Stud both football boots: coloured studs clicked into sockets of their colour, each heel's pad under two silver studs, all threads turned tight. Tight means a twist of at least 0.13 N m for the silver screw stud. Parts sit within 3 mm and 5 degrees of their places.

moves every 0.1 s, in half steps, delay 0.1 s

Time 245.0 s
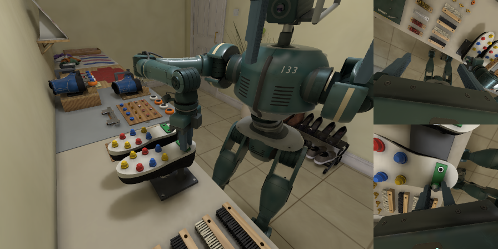C531 R499590367500600500549500587026e458540431 L533511308500600500426500568110e601481330

R500500500500434500500
R500500500500404500500
R500500500500396500500
R500500500500394500500
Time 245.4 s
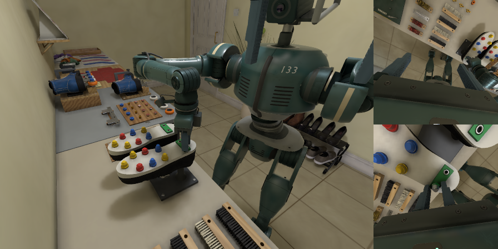C531 R499589367500600500498500600026e458541430 L533511308500600500426500568110e601481330

R500500500500392500500
R500500500499394498500e500500500
R500500500497394500500
R500500500498396501500
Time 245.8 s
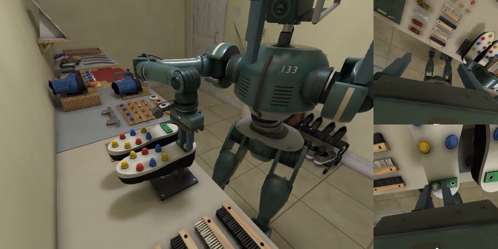C531 R499589367500600500426500568026e458542431 L533511308500600500426500568110e601480330

R500502500500394500500
R499500498500394500500
R500500500499396498500
R500500500499394498500e501496504
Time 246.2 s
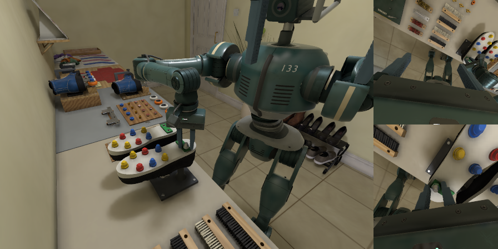C531 R499590367500600500400500494026e458543430 L533511308500600500426500568110e601480330

R500500500498394501500
R500498500498394501500
R500500500500394500500
R500502500500394500500
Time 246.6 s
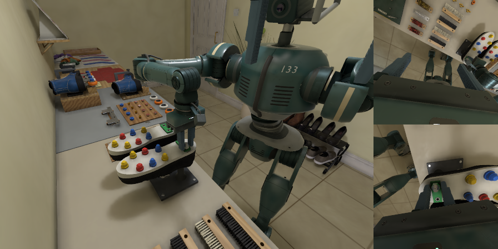C531 R499589367500600500435500424026e458543430 L533511308500600500426500568110e601481330

R500500500500394500500
R500500500500394500500
R500500500499394498500
R500500500499394498500e500496500
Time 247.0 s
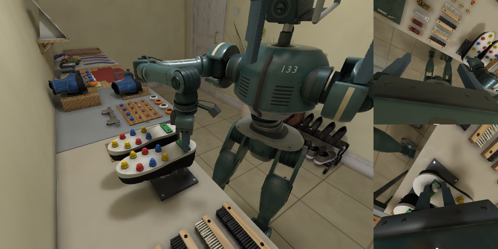C531 R499590367500600500500500400026e458544430 L533511308500600500426500568110e601481330

R500500500500396500500
R500500500498396501500
R500500500498394501500
R498500501500394500500
